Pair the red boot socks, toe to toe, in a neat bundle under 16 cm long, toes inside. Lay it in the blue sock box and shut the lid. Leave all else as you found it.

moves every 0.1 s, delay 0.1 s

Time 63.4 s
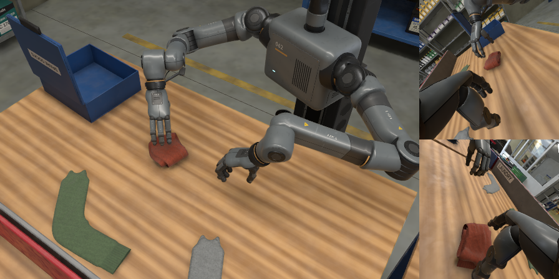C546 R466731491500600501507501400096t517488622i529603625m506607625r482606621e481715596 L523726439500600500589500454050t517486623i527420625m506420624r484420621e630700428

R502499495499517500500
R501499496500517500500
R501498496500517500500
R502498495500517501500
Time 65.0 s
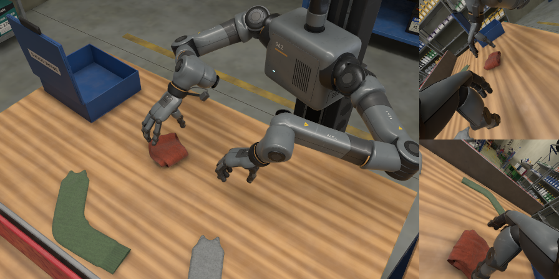C546 R469729483500600501417500444096t517487622i529602625m506607625r482607621e480716582 L523726439500600500589500454050t517486623i527420625m506420624r484420621e630700428

hold
R500500500500501501500
hold
R500500500500500500500
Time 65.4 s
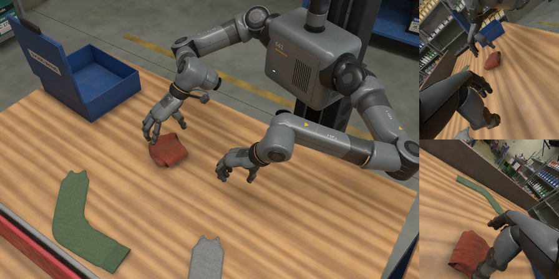C546 R469729483499600500414500449096t517487622i529602625m506607625r482607621e481716580 L523726439500600500589500454050t517486623i527420625m506420624r484420621e630700428

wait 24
R500502501
R499511503
R498521505500499499500
R498531505
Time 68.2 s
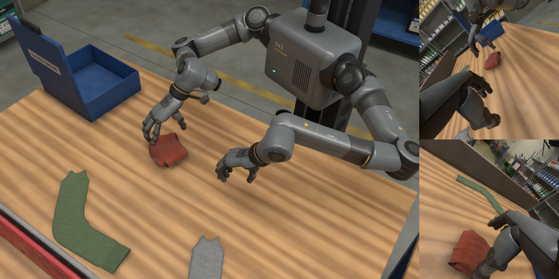C546 R469731483499600501414500449096t517487622i529602625m506607625r482607621e481717581 L523726439500600500589500454050t517486623i527420625m506420624r484420621e630700428

R499537504499499500500
R500535502
R501529501
R501522500
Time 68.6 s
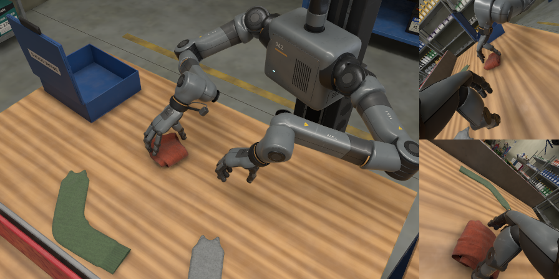C546 R468747485500600500415500448096t517487622i529602625m506607625r482607621e484725587 L523726439500600500589500454050t517486623i527420625m506420624r484420621e630700428

R500516500e501502503
R500508500
hold
Ri500504499
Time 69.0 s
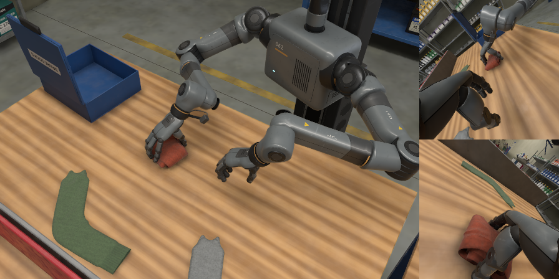C546 R468752485500600499415499448096t517487622i529603625m506607625r482607621e484725588 L523726439500600500589500454050t517486623i527420625m506420624r484420621e630700428

R499502500501500499500t500510502i500499500m500496500r500496500
Rt500515502i499493500m500491500r501491500
Rt500517501i499487500m500488500r501487500
Rt500513500i499487500m500487500r501487500
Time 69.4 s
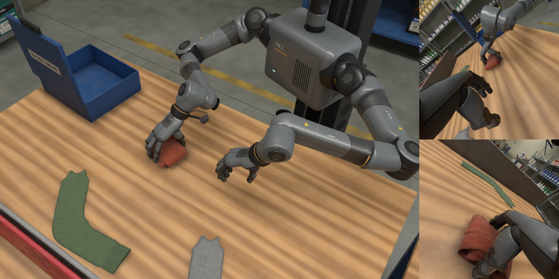C546 R468752485499600500415499448091t517495623i529601625m506605624r482602621e484725588 L523726439500600500589500454050t517486623i527420625m506420624r484420621e630700428

Rt500513500i499487500m500487500r501487500
Rt500515500i499486500m500487500r501487500
Rt500518500i499487500m500487501r501488500
Ri499488500m500488501r501488500
